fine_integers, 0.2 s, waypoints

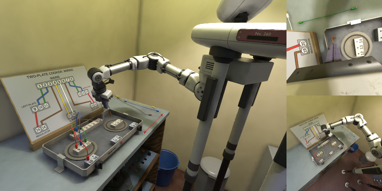R 628 382 114, 20 -34 -92, -86 -51 0, 1. Base. Camera -227 710 539, 77 -53 -35, -54 -84 9
62794,38223,11422,25204,-14277,5107,122,0,0,0

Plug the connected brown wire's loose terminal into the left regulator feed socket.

61797,39950,9636,24837,-14348,5606,24,-4,4,0
